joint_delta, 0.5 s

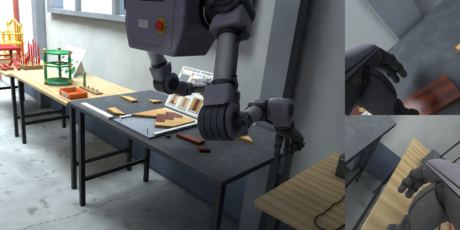R joints -37 21 129 7 -54 16, 292 -331 145, 0 0 -100, 100 0 0, 56, tips 15 11 124, 24 82 125, 5 82 125, -11 40 66, -27 38 59. L joints 19 -4 67 3 -46 -10, 605 216 76, 7 -1 -100, -99 15 -7, 57, tips 15 -10 125, 24 -83 125, 5 -83 125, -11 -40 66, -27 -38 59. Torso joints 610. Base. Camera -753 -814 613, 67 68 -30, 73 -68 7

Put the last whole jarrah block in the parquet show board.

R500501500500500500501t500500500i500500500m500499500r500500500l500500500 L499503502503500500499t500500500i500500500m500500500r500500500l500500500
